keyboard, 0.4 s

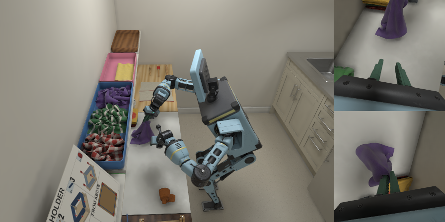R -140 1178 1371, -50 87 -7, -78 -48 -39, 6. L -63 1194 1147, -36 81 47, 93 29 21, 34. Base. Camera 1348, 1 62 78, 100 -2 0

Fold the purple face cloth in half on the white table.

R> d40 r36 w1 k7 e6 l5 L> d15 r3 s17 i8 e3 l4
